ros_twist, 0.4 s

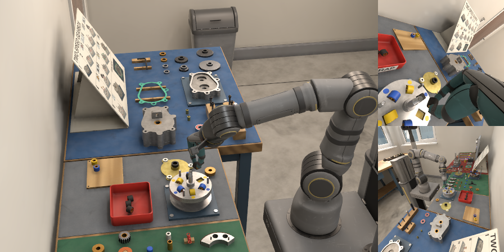R 376 -79 122, 1 0 -100, 35 -94 0, 3, tips 13 28 104, 14 50 105, 6 37 54. Base. Camera 547 993 979, -12 -82 -56, -99 15 -1

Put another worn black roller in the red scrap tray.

twist: {linear: {x: 0.221, y: 0.023, z: -0.091}, angular: {x: 0.00, y: 0.01, z: 0.78}}
gripper: {position: 0.000}
thumb: {thumb_x: 0.000, thumb_y: 0.000, thumb_z: 0.000}
index: {index_x: 0.000, index_y: 0.000, index_z: 0.000}
middle: {middle_x: 0.000, middle_y: 0.001, middle_z: -0.002}
cmd_vel: {linear: {x: 0.000, y: 0.000}, angular: {z: 0.000}}
